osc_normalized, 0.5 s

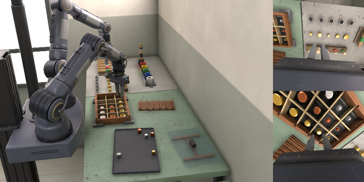R 383 258 79, 0 0 -100, -71 71 0, 24. L 323 518 185, 0 0 -100, 0 100 0, 14. Base. Camera 291 -1314 840, 11 90 -43, 99 -13 -3

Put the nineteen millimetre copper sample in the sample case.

[0.122, -0.541, 0.125, 0.000, 0.000, 0.000, 0.57, 0.001, -0.003, 0.001, 0.000, 0.000, 0.000, 0.74, 0.000, 0.000, 0.000]
